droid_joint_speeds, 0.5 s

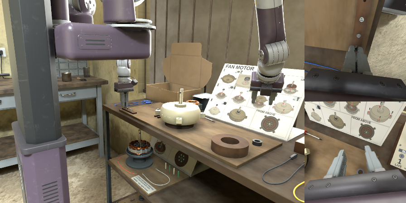R joints 26 72 -8 101 103 35 22, 554 -295 168, 55 35 -76, 54 -84 0, 46. L joints 30 56 44 79 13 2 46, 339 349 38, -1 -1 -100, -100 2 1, 8. Torso joints 880. Base. Camera -242 -705 352, 57 78 -24, 81 -59 1

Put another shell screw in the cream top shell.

[0.00, 0.00, 0.00, -0.01, -0.01, 0.00, 0.01, 0.52, -0.19, -0.14, -0.13, 0.27, -0.03, -0.01, 0.08, 1.00, 0.000, 0.000, 0.000, 0.000]
